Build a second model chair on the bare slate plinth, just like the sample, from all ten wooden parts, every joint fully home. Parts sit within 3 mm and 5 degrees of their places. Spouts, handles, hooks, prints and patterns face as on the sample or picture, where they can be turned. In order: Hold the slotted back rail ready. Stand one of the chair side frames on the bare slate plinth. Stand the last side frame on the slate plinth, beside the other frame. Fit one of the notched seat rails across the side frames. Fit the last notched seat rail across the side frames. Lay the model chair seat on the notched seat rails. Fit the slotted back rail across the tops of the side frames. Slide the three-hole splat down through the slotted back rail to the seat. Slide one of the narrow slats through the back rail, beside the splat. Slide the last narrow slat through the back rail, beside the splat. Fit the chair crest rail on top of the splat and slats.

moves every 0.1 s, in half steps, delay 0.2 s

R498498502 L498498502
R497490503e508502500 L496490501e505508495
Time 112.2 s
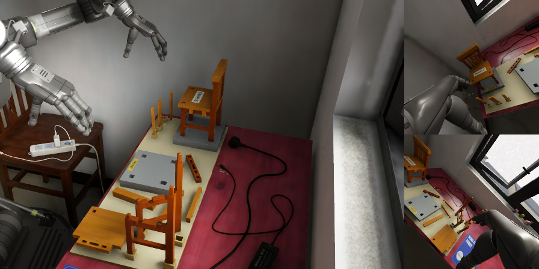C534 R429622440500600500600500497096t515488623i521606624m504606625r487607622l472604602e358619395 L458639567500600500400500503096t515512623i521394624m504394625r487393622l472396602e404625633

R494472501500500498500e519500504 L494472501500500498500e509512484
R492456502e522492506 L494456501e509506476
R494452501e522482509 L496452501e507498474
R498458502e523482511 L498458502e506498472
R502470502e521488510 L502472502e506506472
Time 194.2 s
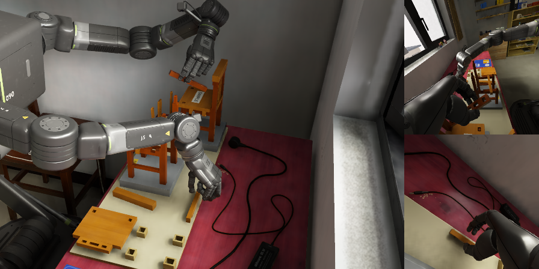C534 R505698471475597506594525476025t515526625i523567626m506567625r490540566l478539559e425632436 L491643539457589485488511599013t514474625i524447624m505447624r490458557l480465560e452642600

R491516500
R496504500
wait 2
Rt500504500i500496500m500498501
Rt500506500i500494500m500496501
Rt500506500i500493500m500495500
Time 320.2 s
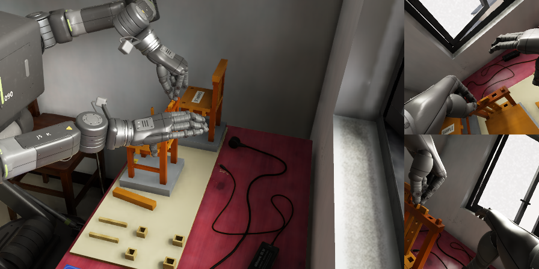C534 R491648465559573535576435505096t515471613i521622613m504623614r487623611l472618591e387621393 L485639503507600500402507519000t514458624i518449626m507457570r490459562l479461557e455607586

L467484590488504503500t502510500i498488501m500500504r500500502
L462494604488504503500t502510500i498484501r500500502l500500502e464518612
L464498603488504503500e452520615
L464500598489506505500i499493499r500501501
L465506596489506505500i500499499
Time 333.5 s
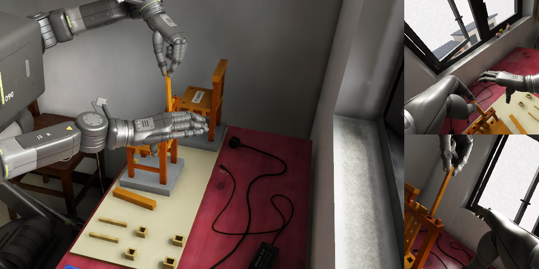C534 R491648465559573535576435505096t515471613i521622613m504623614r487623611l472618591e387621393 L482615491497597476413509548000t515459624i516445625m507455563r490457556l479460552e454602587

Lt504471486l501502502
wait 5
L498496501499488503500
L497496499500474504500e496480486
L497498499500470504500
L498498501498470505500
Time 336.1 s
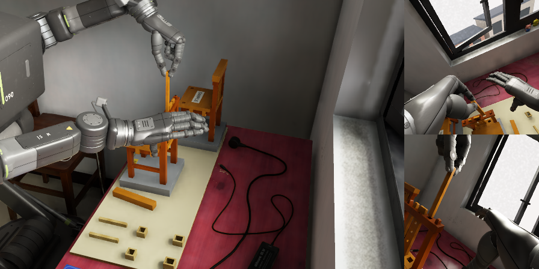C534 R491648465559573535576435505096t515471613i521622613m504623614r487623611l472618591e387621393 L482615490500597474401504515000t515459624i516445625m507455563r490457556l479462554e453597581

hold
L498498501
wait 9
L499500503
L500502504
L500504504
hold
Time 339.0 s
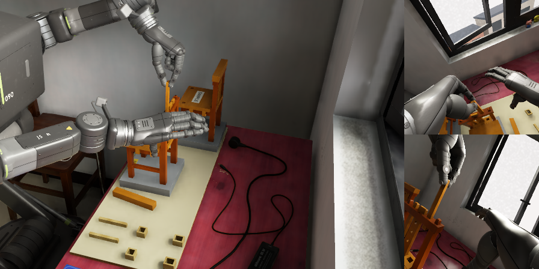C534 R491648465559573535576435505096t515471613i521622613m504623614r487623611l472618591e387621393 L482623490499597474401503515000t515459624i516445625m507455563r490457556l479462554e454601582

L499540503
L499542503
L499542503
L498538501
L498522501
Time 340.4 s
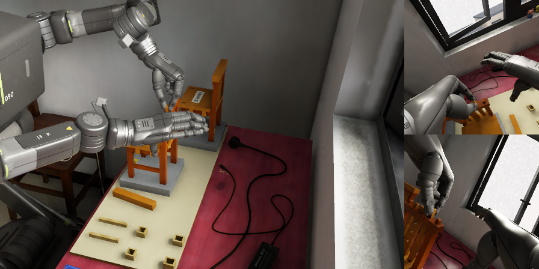C534 R491648465559573535576435505096t515471613i521622613m504623614r487623611l472618591e387620393 L482639490499597474401503515000t515459624i516445625m507455563r490457556l479462554e456609585

L498500501501500497500
hold
hold
hold
hold
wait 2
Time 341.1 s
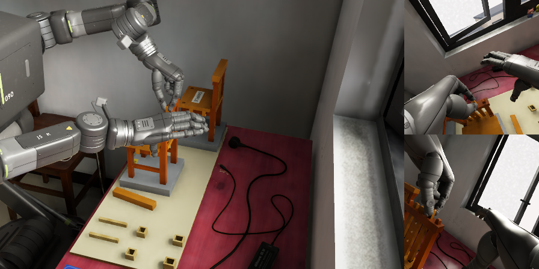C534 R491648465559573535576435505096t515471613i521622613m504623614r487623611l472618591e387621393 L482639490500597475401504515000t515460624i516445625m507455563r490457556l479462554e456609584

hold
L499502503
L499504503
L497504503
L499504503
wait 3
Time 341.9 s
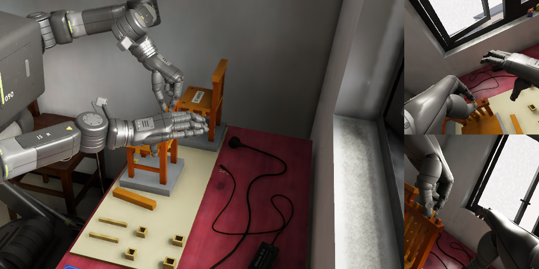C534 R491648465559573535576435505096t515471613i521622613m504623614r487623611l472618591e387621393 L482641490500597475401504515000t515460624i516445625m507455563r490457556l479462554e456610584

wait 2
Lt502485494i503515493
Lt500499500i500501500
Lt500501500i500499500
Lt500502500i499499500
Li499499499
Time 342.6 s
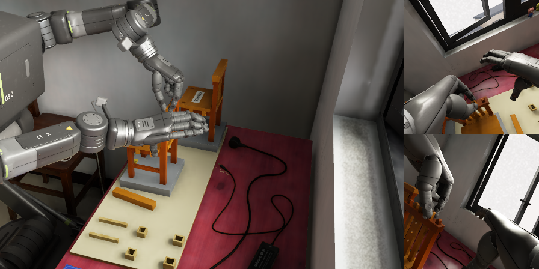C534 R491648465559573535576435505096t515471613i521622613m504623614r487623611l472618591e387621393 L482641490500597475401504515000t515461625i517444626m507455563r490457556l479462554e456610584

Lt500502500i499498500
L496498502t500508500i499492500m500501504r500500503l500500502
Lt500510500r500501504
Lt500507500i499495500m500501508r500502507l500499504
Lt500502500
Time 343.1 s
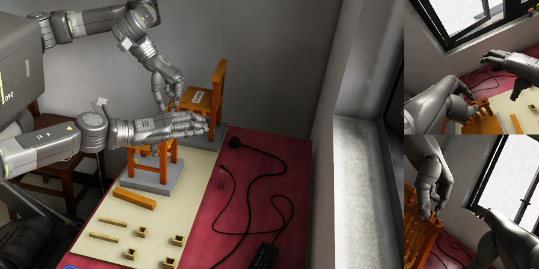C534 R491648465559573535576435505096t515471613i521622613m504623614r487623611l472618591e387621393 L482641490500597475401504515004t515466624i516439625m507456565r490458557l479462555e456610584

Lr500500504l500499503
Lm499500502r500500502
Lm499500502r500500502
hold
Lm500500502r500500502
Lr500501501
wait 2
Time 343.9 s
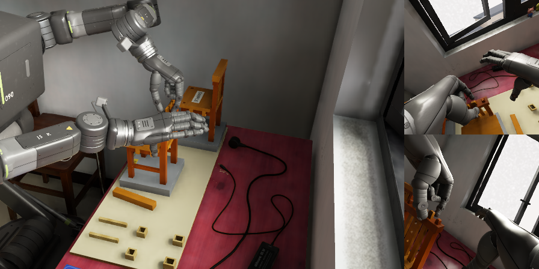C534 R491648465559573535576435505096t515471613i521622613m504623614r487623611l472618591e387620393 L481641490500597475401504515010t515470624i515436625m506457573r490459566l478461559e456610584

L499480503
L499466503e496478500
L498474501
L496490502
hold
L499498503
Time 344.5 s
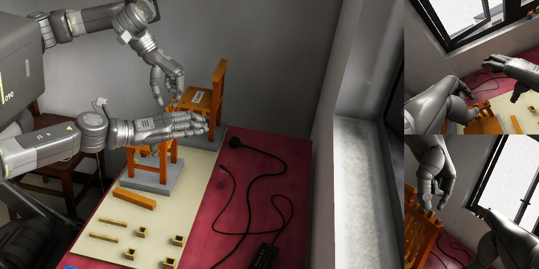C534 R491648465559573535576435505096t515471613i521622613m504623614r487623611l472618591e387620393 L482636490500597475401504515010t515470624i515436625m506457574r490460566l478461559e455607584

hold
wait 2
L501498502t500495500i500505500
L503498501
Lt501495500i501506500
Lt500495500i501506500
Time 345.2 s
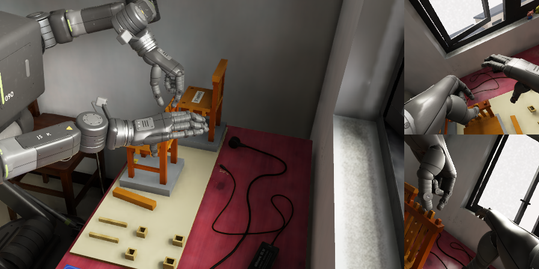C534 R491648465559573535576435505096t515471613i521622613m504623614r487623611l472618591e387620393 L482636490500597475401504515006t515468625i515438626m506457574r490460566l478461559e455607584

Lt500495500i501506500
Lt500495500i501506500
Lt500495500i501506500
hold
Lt501489497i502512496m500500499r500500499
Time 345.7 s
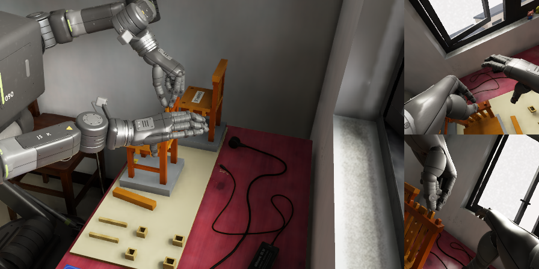C534 R491648465559573535576435505096t515471613i521622613m504623614r487623611l472618591e387620393 L482636490500597475401504515000t515461625i517446626m506457574r490460566l478461559e455607584

Lt502476490i504524489m500500497r500500497l501499498
Lt501488496i501510496l501499497
L499498503t500497499i499499500m500500497r500500497
L499502503t501496499i500501500r500499499l500500499
L499506503t501494498i501504499r500499499l500500499
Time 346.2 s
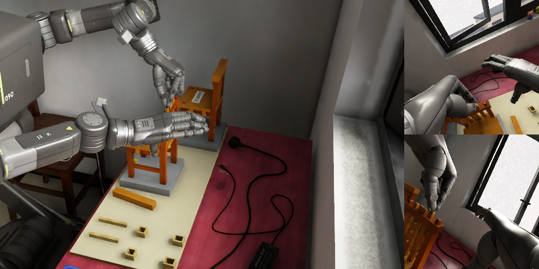C534 R491648465559573535576435505096t515471613i521622613m504623614r487623611l472618591e387620393 L482636490500597475401504515000t514459625i517450625m506457571r490460563l479460557e455607584

L499510503m500500499r500499499
L499512503i501505498
L499512503
L499512503t501493498i501507498
L498514501t501499500i500498501m500500501r500500501l500500501
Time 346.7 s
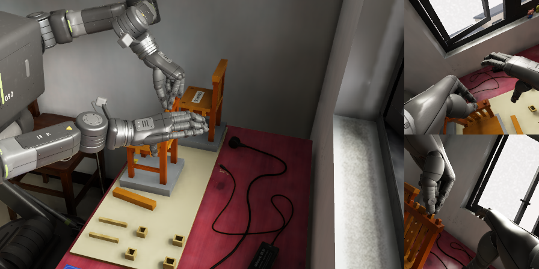C534 R491648465559573535576435505096t515471613i521622613m504623614r487623611l472618591e387620393 L482639490500597475401504515000t514458624i517450625m506457569r490459562l479460556e456608584

Lt501491497i501508497m500500502
hold
hold
Lt501491497i501508497
L499512503t501491498i501509497
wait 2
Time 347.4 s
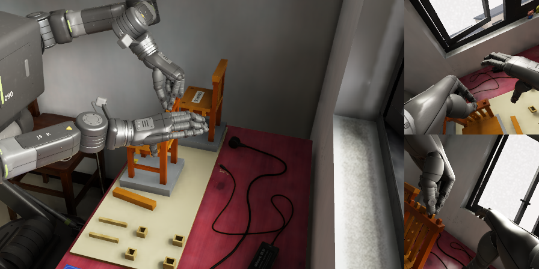C534 R491648465559573535576435505096t515471613i521622613m504623614r487623611l472618591e387621393 L482639490501597474401504515000t514458624i517449625m506457571r490459563l478460557e456608584

hold
Rt500501501i500499502m500500501r500499500 Lt502491497
Rt500505504i501495505m501497503r500489505l500498502
Rt501510507i502489509m502491507r500449502l501476513
Rt500514508i503485509m502486509r502422475l505437507
Rt500512506m502487508r503433456l507425477
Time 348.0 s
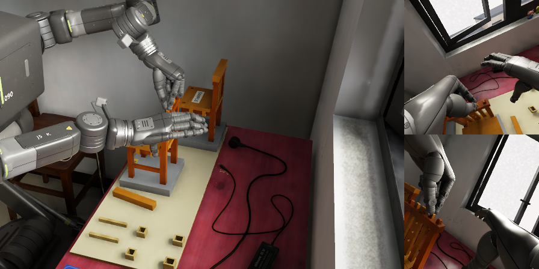C534 R491648465559573535576435505096t515474616i521620617m504621616r487617614l472617593e387621393 L482639490501597474401505515000t514459625i517449625m506457571r490459563l478460557e456608584

Rt500508503r503468458l506448457
Rr501493479l503481464 Lt502491497i502509497
Rl501499485
Rt500504501i500499500m500498500r500500494l500501494
R498514501495492504500t500512502i500494501m500493500 L500496504
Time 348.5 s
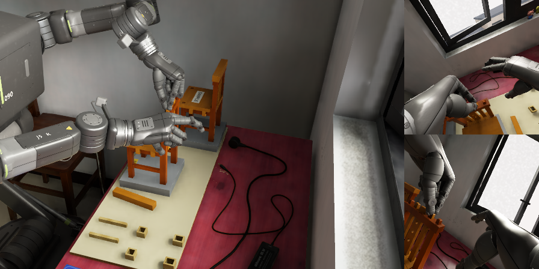C534 R491648465559573535576435505096t515488623i524606624m507607625r490540571l479538564e387621393 L482639490501597474401505515000t514459625i517449626m506457571r490459563l478460557e456608584

R497536499490480511500t500517502i500488501m500488500 L502476510501502497500m500500499
R495548498487474515500t500515501i500486501m500488500 L511470524497508488500t502490497i501510496
R492550497487472515500t500511500i500488500m500488500 L519476542493514479500t502493498i500505498m500499500
R489548496486472513500t500510500i500489500m500488500 L523490553491518476500t502491497i500507497m500500501
R487546495484472514500t500513500i500489500m500488500 L524496557490518474500t502487496i501511496m500500499
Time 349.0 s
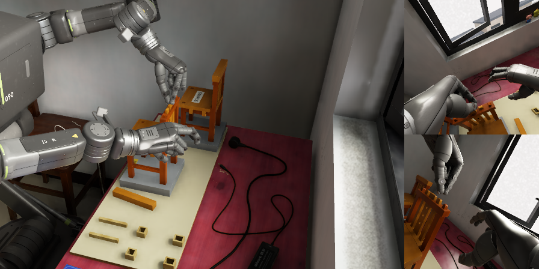C534 R490656464548580537579443521073t516505625i524592626m506594625r490540566l478539560e388617393 L484635493505596473402510518000t514459625i518449626m506457570r490459563l478460557e455608587

R481544491484474514500t500513500i500488500m500488500 L527500558490518474500t503486495i502513495m500500498r500500499l500500499e474528582
R476540491484474512500t500510500i500488500m500488500 L528500555490520474500t503486495i503515495m500500497r500500498l500500498e469532585
R470540492483474510500t500499500i500493500 L528502555487520473500t503488495i502513495m500500497r500500497e464540583
R464538494482474508500t500505498i500496499m500496499r500500499l501500499 L527506554486518474500t502497499i500504499m500500497l501499498e460542576
R463534495482474508500t500501500i500497500m500498500r500500499l501500500 L525514550484518474500m500500499r500499498e457540569
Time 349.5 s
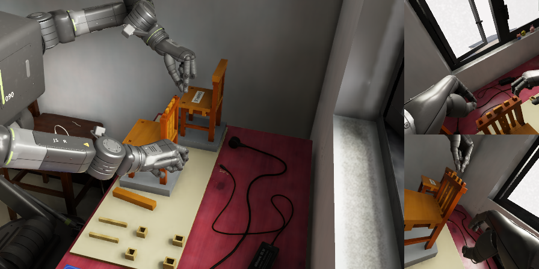C534 R485670462529589535576457548039t515521625i524574626m506576625r490540566l478539560e392604399 L493634508522590462412535533000t513457624i519449626m506456568r490459561l478460555e449615609

R459534497482472508500t500503500i500498500m500498500 L524526546485520476500r500499500
R456534500480472509500t500509498i499494499m500494498r500500498l500500498 L523536545485520476500t502496498m500500502l500501501
R457532507479474507500t500502500i500499500m500497500r500500501l500499500e512484516 L521540541484518474500i501503499r499500502
R458530513481472507500t500506499i500497500m500497500r500501500l500500499e513494514 L513528529487512482500m500500502
R457532518481472507500t500496501i500502501m500501501r500500501l500500501e517494517 L503512512
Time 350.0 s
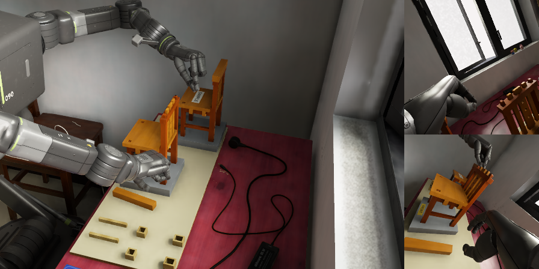C534 R474680461514596524564473572028t515526624i523569625m506569624r490540565l479539559e395596404 L500641520534577446430559540000t513459624i517449626m506456568r490458560l479460554e438626627

R461532525481474507500i500501500e525492526 Lt501497499i500501500
R465532534483474506500e530492530 Lm500500501r500500501l501500501
R471540533485478505500e531510523 Lt501496498l501500502
R483540525490486502500e526522514 Lt501495498i500503499l500500501
R492530515e519522509 L497498499500502500500m500500499r500500499
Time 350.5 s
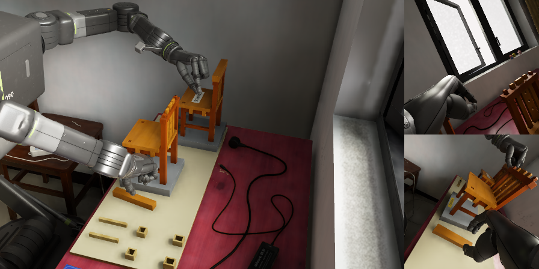C534 R463689467504599509544490589031t515524624i524570625m506570625r490540566l479539559e400594409 L502643522536573441435565540000t514460624i518449626m506456569r490459562l479460556e434631631

R497512503e508510503 Ll500500499
R497500499500500500500e503504501
Re499502498 L497496499
Lt501496499
R500496500
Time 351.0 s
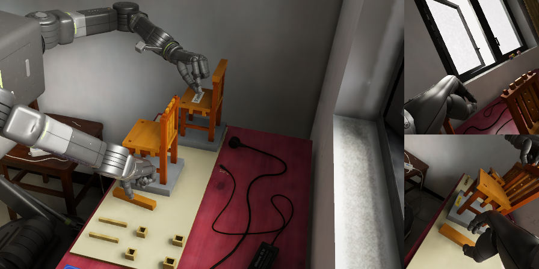C534 R462695469503600506541493591031t515524624i524570625m506570625r490540566l479539559e404597411 L501643522535573441435565541000t513459623i518448626m506456569r490459561l478460556e434630631

Li500503499
hold
Li501502499
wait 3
Li500503499
R498498496 L498498496
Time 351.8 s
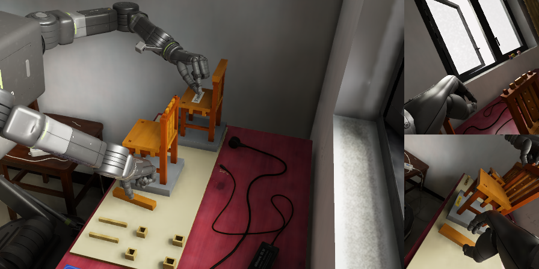C534 R462695470503600506541493591031t515524624i524570625m506570625r490540566l479539559e404598411 L502643522535573441435565541000t513458623i519448626m506456569r490459561l478460555e434630631

hold
L497498497
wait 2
R499516498
R499532498
R499536498
